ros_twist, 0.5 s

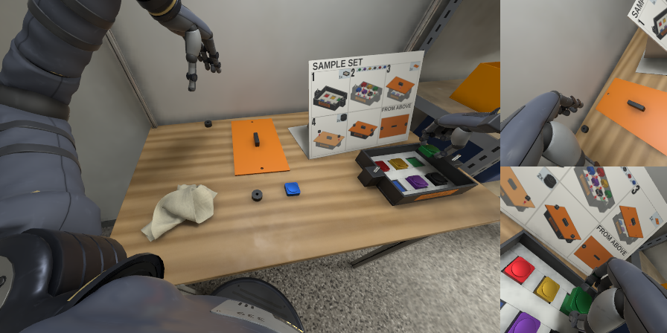R 644 -345 96, 8 -11 -99, 87 50 2, 21, tips 16 22 124, 15 71 125, 7 45 63, -10 43 56, -22 42 51. L 494 278 266, 0 0 -100, -100 0 0, 96, tips 15 12 123, 21 -106 124, 4 -106 125, -13 -107 122, -28 -104 102. Base. Head 20 49. Camera 124 27 425, 62 23 -75, 34 -94 0

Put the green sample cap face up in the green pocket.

right_twist: {linear: {x: 0.045, y: -0.029, z: -0.090}, angular: {x: 0.00, y: -0.01, z: 0.01}}
right_gripper: {position: 0.007}
right_thumb: {thumb_x: 0.000, thumb_y: 0.000, thumb_z: 0.000}
right_index: {index_x: 0.000, index_y: 0.000, index_z: 0.000}
right_middle: {middle_x: 0.000, middle_y: 0.000, middle_z: 0.000}
right_ring: {ring_x: 0.000, ring_y: 0.000, ring_z: 0.000}
right_little: {little_x: 0.000, little_y: 0.000, little_z: 0.000}
left_twist: {linear: {x: 0.000, y: 0.000, z: 0.000}, angular: {x: 0.00, y: 0.00, z: 0.00}}
left_gripper: {position: 0.096}
left_thumb: {thumb_x: 0.000, thumb_y: 0.000, thumb_z: 0.000}
left_index: {index_x: 0.000, index_y: 0.000, index_z: 0.000}
left_middle: {middle_x: 0.000, middle_y: 0.000, middle_z: 0.000}
left_ring: {ring_x: 0.000, ring_y: 0.000, ring_z: 0.000}
left_little: {little_x: 0.000, little_y: 0.000, little_z: 0.000}
cmd_vel: {linear: {x: 0.000, y: 0.000}, angular: {z: 0.000}}
head: {pan: 0.00, tilt: 0.00}
